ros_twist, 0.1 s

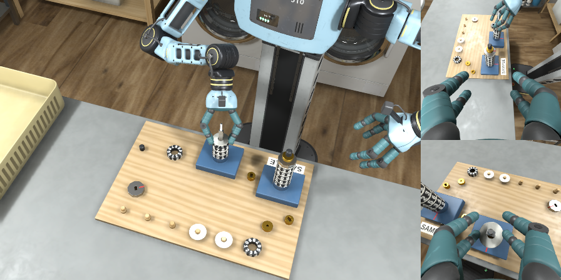R 458 -24 139, 59 29 -75, 44 -90 0, 38, tips 19 -27 131, 19 27 131, -19 28 131, -19 -27 131. L 425 319 280, 11 -64 -76, -98 -17 0, 72, tips 19 44 131, 19 -44 131, -19 -44 131, -19 44 131. Camera 1116 266 1111, -53 -26 -81, -44 90 0

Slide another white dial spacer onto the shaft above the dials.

right_twist: {linear: {x: 0.000, y: 0.000, z: 0.000}, angular: {x: 0.00, y: 0.00, z: 0.00}}
right_gripper: {position: 0.038}
right_thumb: {thumb_x: 0.000, thumb_y: 0.000, thumb_z: 0.000}
right_index: {index_x: 0.000, index_y: 0.000, index_z: 0.000}
right_middle: {middle_x: 0.000, middle_y: 0.000, middle_z: 0.000}
right_ring: {ring_x: 0.000, ring_y: 0.000, ring_z: 0.000}
left_twist: {linear: {x: 0.000, y: 0.000, z: 0.000}, angular: {x: 0.00, y: 0.00, z: 0.00}}
left_gripper: {position: 0.072}
left_thumb: {thumb_x: 0.000, thumb_y: 0.000, thumb_z: 0.000}
left_index: {index_x: 0.000, index_y: 0.000, index_z: 0.000}
left_middle: {middle_x: 0.000, middle_y: 0.000, middle_z: 0.000}
left_ring: {ring_x: 0.000, ring_y: 0.000, ring_z: 0.000}
